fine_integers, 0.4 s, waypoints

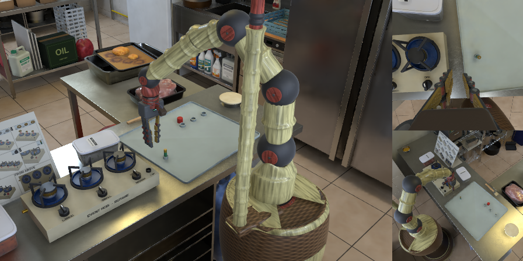R 493 233 1045, 0 1 -100, 13 -99 -1, 27. Camera -733 832 1960, 70 -46 -54, -55 -84 1
49322,23253,104455,-31226,-2071,59,2711

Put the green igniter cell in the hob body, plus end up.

54120,15602,99934,-31330,-2085,-103,2711
